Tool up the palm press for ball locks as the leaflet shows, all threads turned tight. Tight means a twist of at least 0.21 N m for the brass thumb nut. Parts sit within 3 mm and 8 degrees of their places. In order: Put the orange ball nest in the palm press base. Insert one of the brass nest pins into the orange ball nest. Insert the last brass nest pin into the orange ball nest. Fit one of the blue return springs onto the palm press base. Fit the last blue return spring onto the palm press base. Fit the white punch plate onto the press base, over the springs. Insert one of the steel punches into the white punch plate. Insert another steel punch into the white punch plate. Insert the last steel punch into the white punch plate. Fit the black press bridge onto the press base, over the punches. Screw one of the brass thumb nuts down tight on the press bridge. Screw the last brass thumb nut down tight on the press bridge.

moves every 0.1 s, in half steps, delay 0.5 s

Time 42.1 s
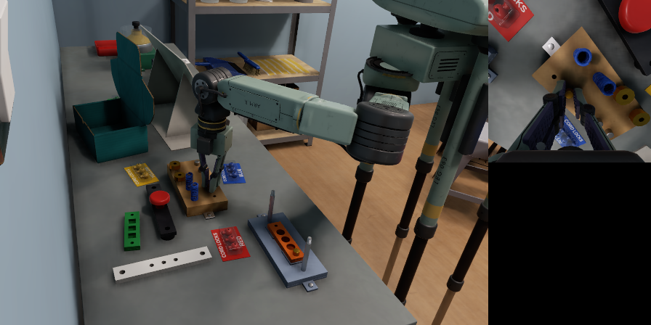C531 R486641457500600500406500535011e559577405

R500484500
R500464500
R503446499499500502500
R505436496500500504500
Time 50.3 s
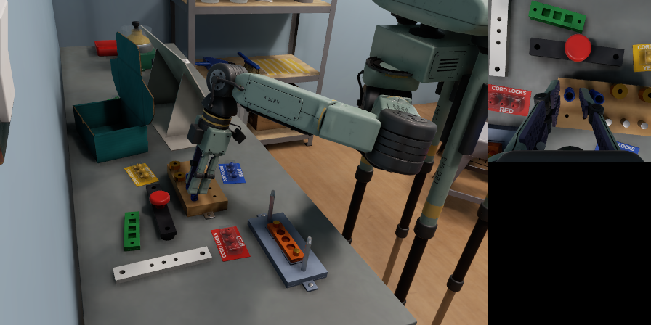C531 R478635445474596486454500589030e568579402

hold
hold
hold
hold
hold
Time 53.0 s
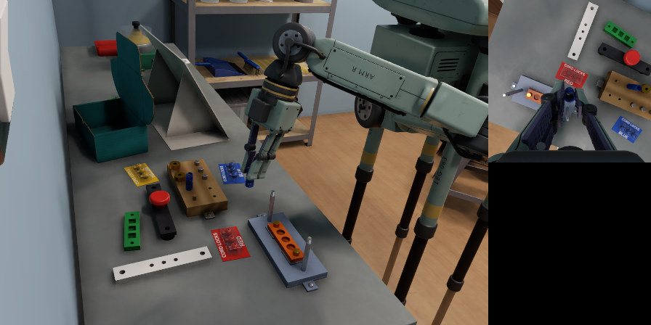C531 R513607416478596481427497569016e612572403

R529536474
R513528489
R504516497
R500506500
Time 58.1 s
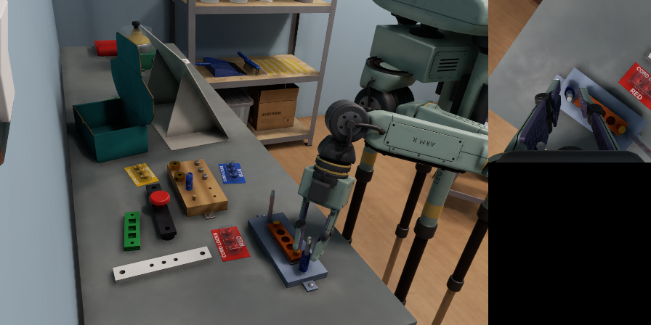C531 R536630396484595475415500553028e635586409

R427490568502522501500
R422496572502524501500
R422500572501526503500
R422500572501526503500
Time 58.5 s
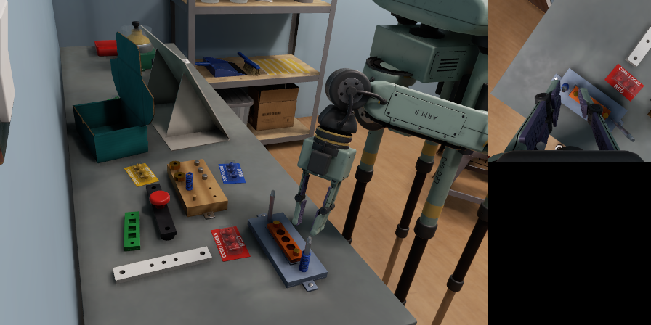C531 R532618401484596476416500555028e628580406

R424500569501526503500
R423500571501526503500
R422500572502526501500
R425502571500526500500
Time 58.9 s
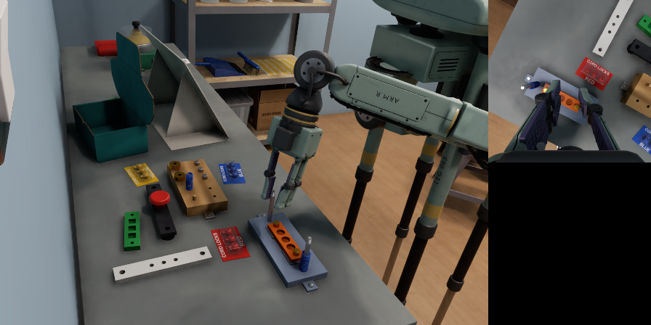C531 R515616416480596480426499568028e610576401

R425506571501526498500
R426514570504524493500
R429520567504522488500
R441528557504516488500
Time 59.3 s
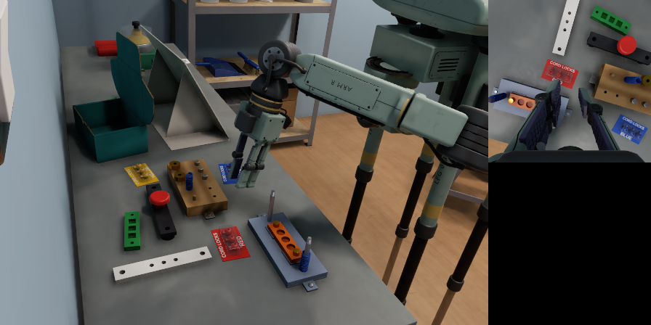C531 R499616432476596484441498581028e590573400

R456534542503508490500
R474532525501504494500
R490526511501502498500
R498514504
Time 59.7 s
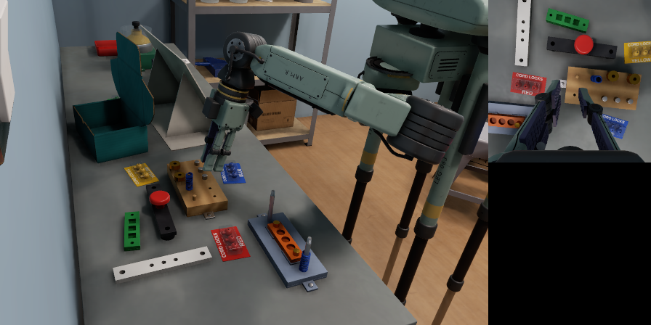C531 R482619447477597490457499590028e567572404

hold
hold
R501500498
hold
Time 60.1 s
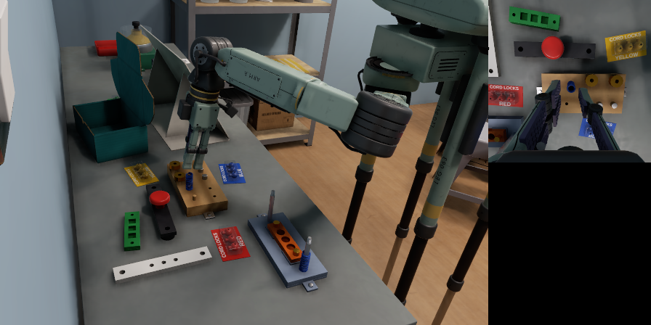C531 R473625455484598493463501593028e556574407

hold
R498514499
R498530499
R500534500
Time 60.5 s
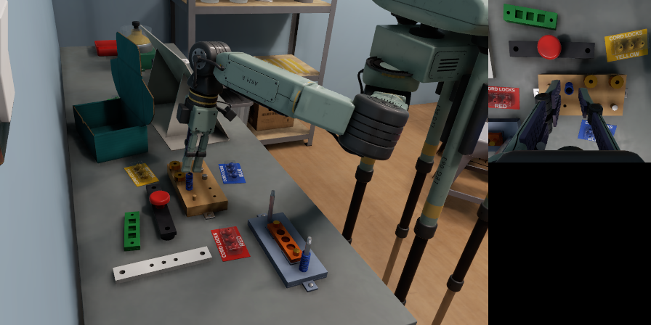C531 R474626455483598493463500593028e557575407

R502532501
R501524498
R500516500
R500510500
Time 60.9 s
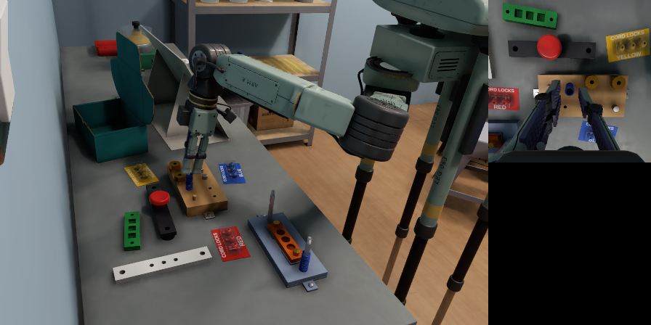C531 R473630455483598493463500593028e556576406

hold
hold
hold
R500500500500500500481
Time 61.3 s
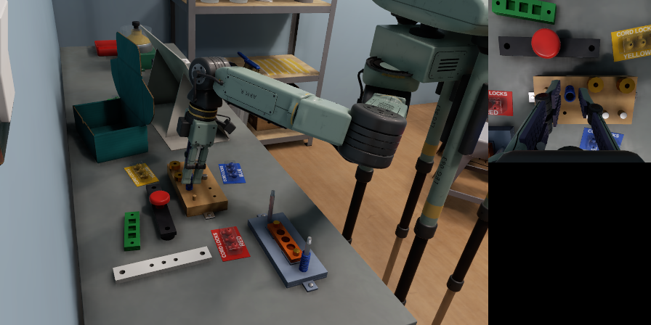C531 R473635455483598493463500593028e556579406

hold
hold
hold
hold
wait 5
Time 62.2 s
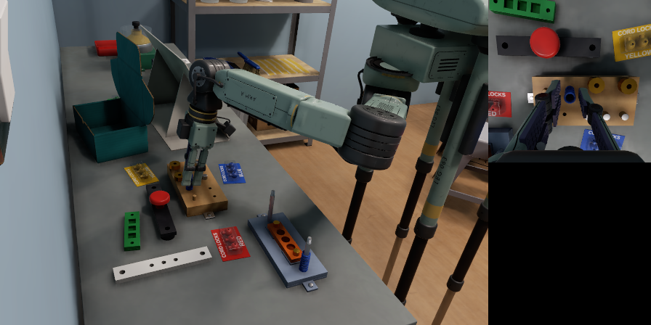C531 R473636455483598493463500593027e556579406

hold
hold
R500480500
R500458500e502490501
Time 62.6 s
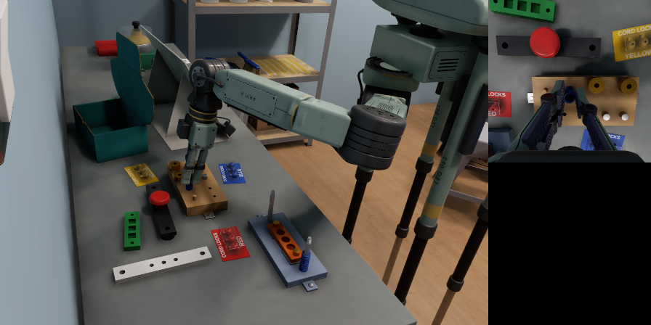C531 R473636455483598493463500593016e556579406

R506438497498500504500e508480502
R514428494499498506500e526468498
R533422483499496511500e549466492
R554428474497496514500
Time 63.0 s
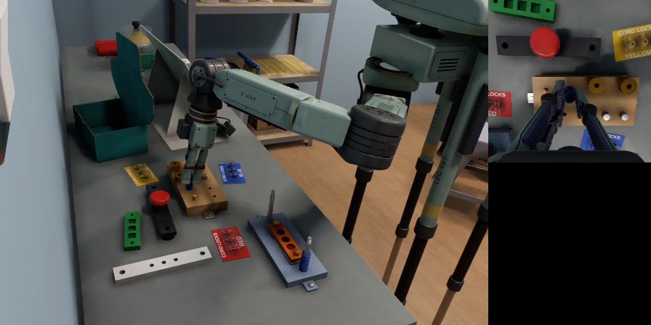C531 R473635455483598493463500593016e556578406

R575440464496496512500
R589456458495494504500
R595474455496492498500
R598488454499494493500
